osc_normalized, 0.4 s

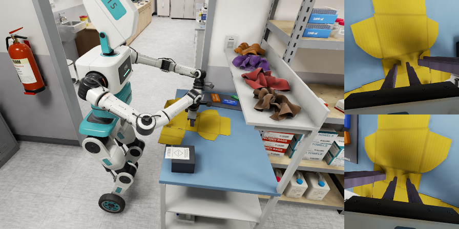R 542 -12 848, 4 36 -93, -9 -93 -37, 32. L 552 82 848, -3 -36 -93, -9 -93 36, 32. Base. Camera 521 -1021 1621, -9 81 -58, 99 12 2

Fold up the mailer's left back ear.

[-0.020, -0.190, 0.183, -0.312, 0.080, 0.006, 0.54, 0.000, 0.000, 0.000, 0.000, 0.000, 0.000, 0.51, 0.000, 0.000, 0.000]
